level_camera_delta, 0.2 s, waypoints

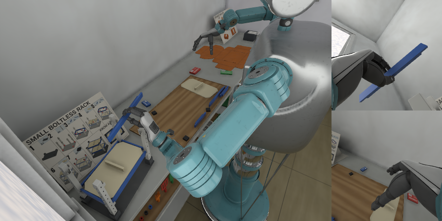R 193 481 1091, -25 92 -31, -80 -2 61, 96, tips 15 -12 123, 21 106 124, 4 106 125. L -175 477 537, -90 1 44, 1 100 0, 17, tips 16 -30 124, 21 -62 125, 4 -61 123. Base. Camera 835, -4 65 76, 100 6 0

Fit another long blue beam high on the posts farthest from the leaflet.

R501500500t500500500 L500500501500500500485t500486496i500507498m500507497 B505540500
